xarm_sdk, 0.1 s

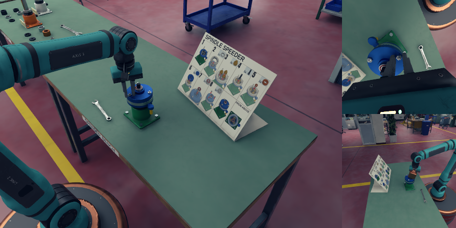R 469 108 154, 0 0 -100, -96 28 0, 19. Camera 118 -678 789, 43 61 -66, 82 -58 -1
arm.set_servo_cartesian([468.8, 108.4, 154.4, -179.9, -0.1, -106.5])
arm.set_gripper_position(148)

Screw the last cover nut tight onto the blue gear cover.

arm.set_servo_cartesian([469.8, 108.5, 154.4, -180.3, 0.2, -69.5])
